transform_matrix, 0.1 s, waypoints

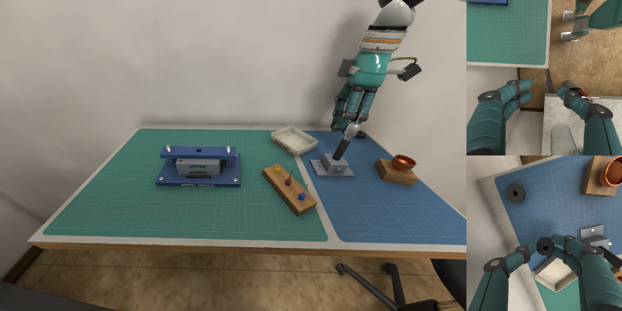R 532 -258 57, 0 1 -100, -98 21 1, 21, tips 0 -19 145, 12 19 147, -12 19 147. L 296 307 131, 0 0 -100, -100 3 0, 38, tips 0 28 145, 12 -27 147, -12 -27 147. Base. Head 0 40. Camera 193 0 241, 76 0 -64, 0 -100 0
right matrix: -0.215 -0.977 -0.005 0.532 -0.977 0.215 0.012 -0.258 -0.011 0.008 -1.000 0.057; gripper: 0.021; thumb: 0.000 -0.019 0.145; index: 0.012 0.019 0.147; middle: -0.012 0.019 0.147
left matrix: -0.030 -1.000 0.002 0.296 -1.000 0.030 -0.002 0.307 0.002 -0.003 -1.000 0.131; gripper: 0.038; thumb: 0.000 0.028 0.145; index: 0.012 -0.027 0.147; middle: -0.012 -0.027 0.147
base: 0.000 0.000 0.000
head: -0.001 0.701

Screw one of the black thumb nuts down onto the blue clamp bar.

right matrix: -0.138 -0.990 -0.011 0.528 -0.990 0.138 0.012 -0.227 -0.010 0.013 -1.000 0.090; gripper: 0.007; thumb: 0.000 -0.010 0.142; index: 0.012 0.012 0.145; middle: -0.012 0.011 0.144
left matrix: -0.030 -1.000 0.002 0.297 -1.000 0.030 -0.002 0.307 0.002 -0.002 -1.000 0.131; gripper: 0.039; index: 0.012 -0.027 0.146
head: -0.004 0.697
